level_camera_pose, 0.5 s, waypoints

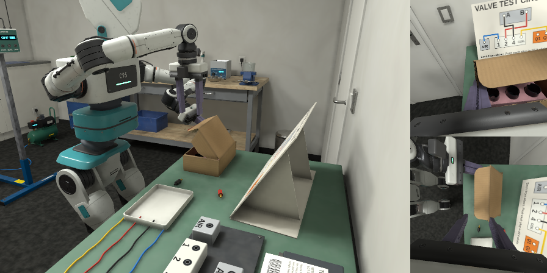R -50 250 987, 5 100 2, 87 -3 -50, 62. L 51 388 1130, 79 52 -33, -39 2 -92, 2. Base. Camera 479, 0 33 94, 100 0 0
R487563497505600502587497450062 L513597533579552467461502408002 B500500500

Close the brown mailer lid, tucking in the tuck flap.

R498576506498600501593502463062 L513597533579552467461502408000
